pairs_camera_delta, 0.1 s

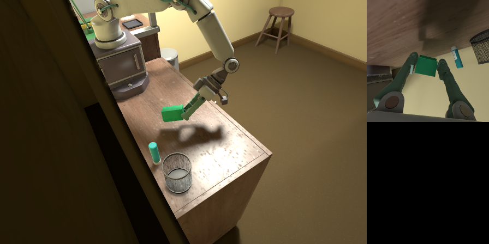R 12 -36 706, -64 69 34, -2 43 -90, 45. Camera 572, -6 -67 -74

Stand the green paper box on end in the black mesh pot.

position x=-9 y=+5 z=-54 rotation rx=-16.6 ry=+15.7 rz=+4.3 grip=-3
